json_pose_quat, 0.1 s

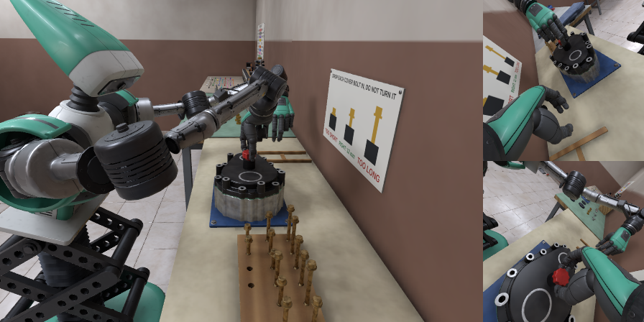R 538 -24 148, 1 -2 -100, -15 99 -2, 29, tips 14 25 124, 24 69 125, 6 69 125, -9 41 58, -21 41 52. L 646 225 119, -1 2 -100, 0 100 2, 30, tips 15 -24 124, 24 -69 125, 6 -69 125, -10 -40 66, -21 -39 60. Base. Camera 485 -762 429, 4 92 -38, 100 -4 1
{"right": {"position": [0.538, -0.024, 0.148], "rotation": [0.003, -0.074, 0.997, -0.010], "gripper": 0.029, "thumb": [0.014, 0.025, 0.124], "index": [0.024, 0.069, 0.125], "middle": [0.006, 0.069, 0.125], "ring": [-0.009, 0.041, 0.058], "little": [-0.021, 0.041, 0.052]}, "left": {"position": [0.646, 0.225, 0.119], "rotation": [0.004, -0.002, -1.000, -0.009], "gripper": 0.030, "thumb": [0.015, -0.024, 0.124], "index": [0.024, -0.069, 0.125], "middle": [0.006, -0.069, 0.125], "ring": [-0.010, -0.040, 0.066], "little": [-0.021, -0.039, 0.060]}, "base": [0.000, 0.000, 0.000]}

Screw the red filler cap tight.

{"right": {"position": [0.537, -0.023, 0.147], "rotation": [0.002, 0.178, 0.984, -0.005], "gripper": 0.015, "thumb": [0.017, 0.037, 0.121], "index": [0.023, 0.063, 0.124], "middle": [0.006, 0.063, 0.123], "ring": [-0.010, 0.041, 0.056]}, "left": {"position": [0.647, 0.226, 0.118], "thumb": [0.015, -0.025, 0.124], "ring": [-0.010, -0.041, 0.066], "little": [-0.021, -0.039, 0.059]}}
